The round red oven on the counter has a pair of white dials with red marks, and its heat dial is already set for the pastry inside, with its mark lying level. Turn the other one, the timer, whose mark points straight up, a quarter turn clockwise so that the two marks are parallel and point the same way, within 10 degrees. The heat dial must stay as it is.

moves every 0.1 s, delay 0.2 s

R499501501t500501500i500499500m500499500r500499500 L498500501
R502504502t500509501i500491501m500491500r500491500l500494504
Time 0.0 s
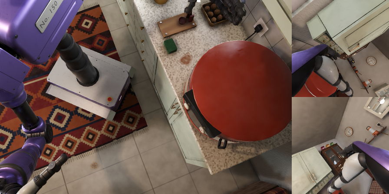C575 R440677223584485552542458420168t526481716i537682718m507683719r478684713l451681680e347807275 L568675381488492401401501512168t526518716i537318718m507317719r478316713l451319680e509672572

R509509504500500501500t500512501i500486501m500488500r500488500l500491505
R518516506501500501500t500515501i500487500m500488500r500488500l500493504 L499500500
R526522509502500502500t500513500i500489500m500488500r500488500
R532527511502500502500t500513500i500488500m500488500r500488500l501491504
R536529513502500502500t500512500i500487500m500488500r500488500l501489504
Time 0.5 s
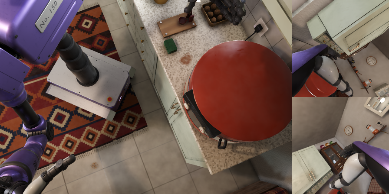C575 R446682225584486552543459419145t526497718i537666719m507670719r478670713l451672685e348809278 L568675381488492401401501512168t526518716i537318718m507317719r478316713l451319680e509672572

R539531513502500503500t500513500i500488500m500488500r500488500l500489504e519507521
R539531514502501504500t500512500i500488500m500488500r500488500l500488503e519506520
R539531514502501504500t500510500i500488500m500488500r500488500l499490500e502504512
R539531514502501504500t500510500i500488500m500488500r500488500e492503506
R539531514502501504500t500510500i500490500m500488500r500488500e487500499
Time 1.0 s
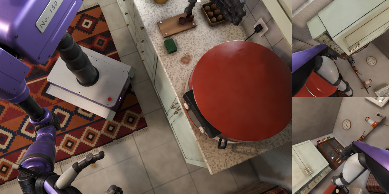C575 R467698232585488552545464418105t526517718i537646719m507650719r478650713l453649693e354814291 L568675381488492401401501512168t526518716i537318718m507317719r478316713l451319680e509672572

R539531514502501504500t500509500i500495500m500495500r500495500l499494499e492500499
R539531515502501504500t500502500i500497500m500495500r500495500l500496500e507501506
R540530515502502504500t500502500m500496500l500495500e508501502
R541529515502502504500i500498500m500498500e507499497
R540529515502501504500t500507499i500495499m500498499l500498500e517500502
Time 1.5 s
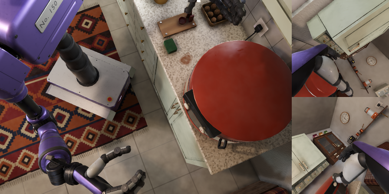C575 R490714240585491552548469418082t527528718i537635719m507637719r478637713l452641691e348815294 L568675381488492401401501512168t526518716i537318718m507317719r478316713l451319680e509672572

R540528516502501504500t500501500i500499500m500499500e517499499
R541527517502502504500i500501500m500499500e517498496
R541526517502502504500e523499500
R541525517502502504500e525497497
R543523518501501504500e528496498
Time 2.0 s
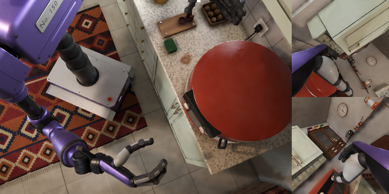C575 R513729249585494552549474417077t526530718i537633719m507634719r478635713l452639691e350815294 L568675381488492401401501512168t526518716i537318718m507317719r478316713l451319680e509672572

R543521519501501504500e530495497
R540517519502501504500e530495495
R535515517501502504500e530496498
R530510515501502504500e531496501
R525506513e528495499
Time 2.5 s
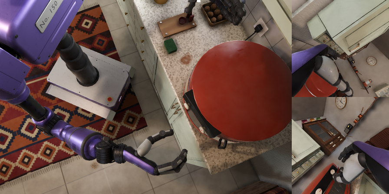C575 R537740259585497552551480416078t526530718i537634719m507634719r478635713l452639691e358813292 L568675381488492401401501512168t526518716i537318718m507317719r478316713l451319680e509672572

R518502510500501502500e524494497
R512502508500501502500e519495496
R506500504e515496497
hold
hold
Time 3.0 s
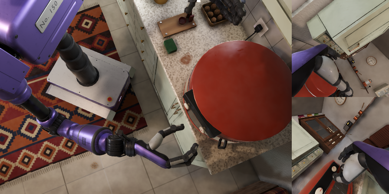C575 R548743264586499551550482416078t526530718i537634719m507634719r478635713l452639691e366812291 L568675381488492401401501512168t526518716i537318718m507317719r478316713l451319680e509672572

hold
hold
hold
hold
hold
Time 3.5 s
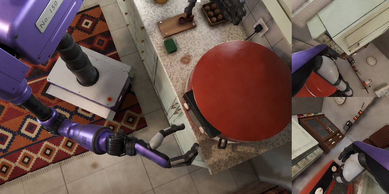C575 R548743265586500551550482415078t526530718i537634719m507634719r478635713l452639691e367812291 L568675381488492401401501512168t526518716i537318718m507317719r478316713l451319680e509672572

R498501501
hold
hold
hold
R504499502t500505500i500495500m500495500r500495500l500495500
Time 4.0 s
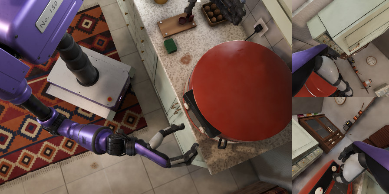C575 R548743265586500551550482415078t526530718i537634719m507634719r478635713l452639691e367812292 L568675381488492401401501512168t526518716i537318718m507317719r478316713l451319680e509672572

R510499504i500494500m500494500r500494500l500494500
R516499507i500498500m500499500r500494500l500494500e521493495
R518500509i500498500m500498500l500498500e520492491
R518499510t500509500i500490500m500490500r500490500l500491500e521492491
R517501510t500511500i500489500m500488500r500489500l500489500e521492494
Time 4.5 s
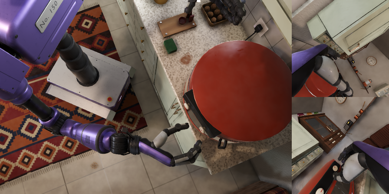C575 R554743267586500551550482415069t527535718i537629719m507630719r478629713l452633691e370811291 L568675381488492401401501512168t526518716i537318718m507317719r478316713l451319680e509672572

R514499509t500505500i500496500m500496500r500495500l500495500e520493497
R511500508500501501500t500504499i500499500m499500500r500496500l500495500e518494498
R507500506t500501500i500497500m500497500r500496500e516495499
R504499504t500510500i500488500m500488500r500488500l500488500e514496500
R502500502t500510500i500488500m500488500r500488500l500488500e511496498
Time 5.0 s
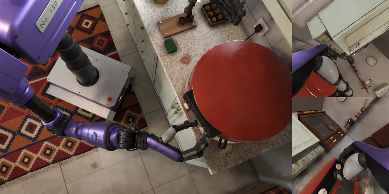C575 R562743272586500551550482415050t527544717i537620719m507621719r478619713l452622691e376809289 L568675381488492401401501512168t526518716i537318718m507317719r478316713l451319680e509672572

Rt500511500i500488500m500488500r500488500l500488500e509496498
Rt500510500i500495500m500495500r500494500l500494500
Rt499508500i500499500m500499500r500497500l500497500
Rt500503499i500497499m500499499r500499500
R499500501501500500500t501508497i500493498m500496498
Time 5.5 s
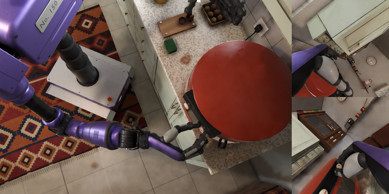C575 R563743272586500551550483415025t527556718i537607720m507607720r478603713l451607691e378808289 L568675381488492401401501512168t526518716i537318718m507317719r478316713l451319680e509672572

R499501500505500503500t501512495i500490497m500494497e511496498
R499500500510500506500t501507497i500494498m500496498e513495496
R499500500516500510500t500511497i499491498m501494499r500497500l500496500e516493494
R499500500521500512500t501512498e519489487
R500500500524500515500t501513497i499490497m501493498e522485481
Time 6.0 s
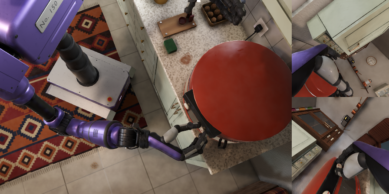C575 R563743272586500551551496414023t527557716i537606719m507607719r478602713l451606691e379808290 L568675381488492401401501512168t526518716i537318718m507317719r478316713l451319680e509672572

R500500500526499516500t501514496e525479472
R501500500527499517500i499490497e530476474
R501500499527498517500e535475479
R501500500527497517500m500494498e533471470
R501500499526497517500e533469471
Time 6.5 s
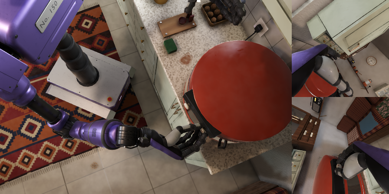C575 R564743271587498549544547423022t527557717i537604719m507606720r478600713l451602691e388803285 L568675381488492401401501512168t526518716i537318718m507317719r478316713l451319680e509672572

R500500499526498518500
R500500500526498517500e539470489
R501500501524497515500t502516496m500493498r500499500e528469478
R500500500520497513500e522471476
R500500500515498510500
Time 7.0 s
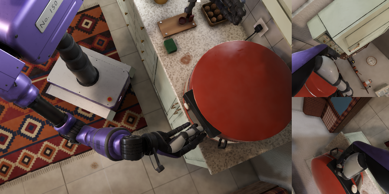C575 R564743271587499549519593468021t527557717i537603719m507605720r478600713l451602691e404792278 L568675381488492401401501512168t526518716i537318718m507317719r478316713l451319680e509672572

R500500501510498507500
R500499501
R500499501500499501500
hold
Rt501510497i499494498m501495497
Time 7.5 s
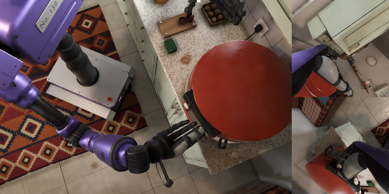C575 R564743271586500550506599489020t527557717i537603719m506605720r478599713l451602691e410784273 L568675381488492401401501512168t526518716i537318718m507317719r478316713l451319680e509672572

Rt501508498i500495499m501496498
Rt500503499i500498499m500499499
R499500500t500499500i500501500m500501500r500501500l500501500
R499500500t500498500i500502500m500502500r500503500l500503500
R497500499t500497500i500503500m500503500r500504500l500504500
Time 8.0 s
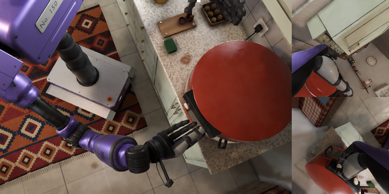C575 R564743271586501550506599489021t527557717i537604720m507605720r478599713l451602691e410784272 L568675381488492401401501512168t526518716i537318718m507317719r478316713l451319680e509672572

R492500497t500496500i500504500m500504500r500505500l500505500
R486500493t500489500i500513500m500513500r500512499l501513500
R476500487t500482500i500520500m500516499r500522500l498524500
R468500481t500476500i500521500m500517499r500529500l499526500
R460500477t499474500i500525500m500519500r500521501l501523500
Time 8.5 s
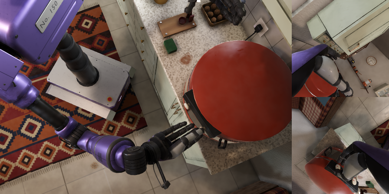C575 R561743269587501550506599488035t527550717i537610719m507612720r478606713l452610691e408785271 L568675381487492401401501512168t526518716i537318718m507317719r478316713l451319680e509672572

R457500475t499483500i500519500m500520500r500522500l502520500
R460500477t500491500m500515500
R467500481
R476500487
R484500491
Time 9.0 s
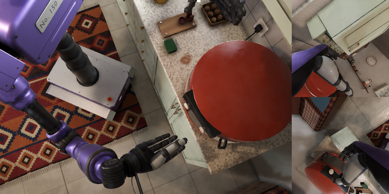C575 R539743256587501549506599488099t526519717i537644720m507644719r478645713l452649692e395789265 L568675381487492401401501513168t526518716i537318718m507317719r478316713l451319680e509672572

R492500496
hold
R499501500
hold
R498500500
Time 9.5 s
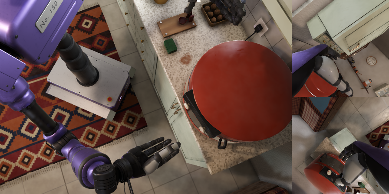C575 R533743253586501550506599489100t526518717i537645720m507645719r478646713l452649692e390790263 L568675381488492401401501512168t526518716i537318718m507317719r478316713l451319680e509672572

hold
hold
hold
R498500500
hold
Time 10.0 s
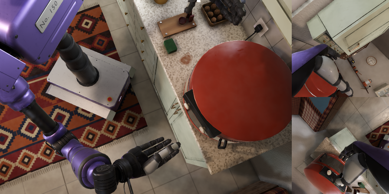C575 R533743253586501550506599489100t526518717i537645720m507645719r478646713l452649692e390790263 L568675381488492401401501512168t526518716i537318718m507317719r478316713l451319680e509672572

hold
hold
hold
hold
hold
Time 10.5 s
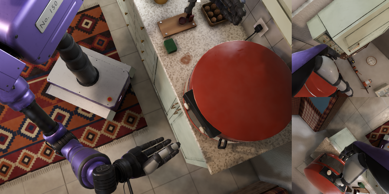C575 R533743253586501550506599489100t526518717i537645720m507645719r478646713l452649692e390790263 L568675381488492401401501512168t526518716i537318718m507317719r478316713l451319680e509672572

hold
hold
hold
hold
hold
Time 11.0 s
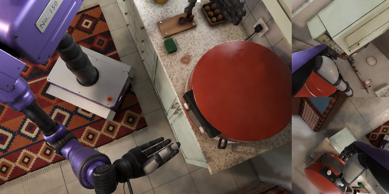C575 R533743253586501550506599489100t526518717i537645720m507645719r478646713l452649692e390790263 L568675381488492401401501512168t526518716i537318718m507317719r478316713l451319680e509672572

hold
hold
hold
hold
hold
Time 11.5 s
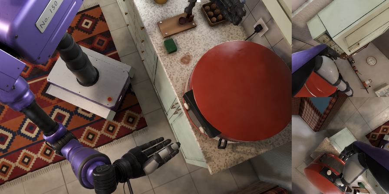C575 R533743253586500550506599489100t526518717i537645720m507645719r478646713l452649692e390790263 L568675381488492401401501512168t526518716i537318718m507317719r478316713l451319680e509672572

done
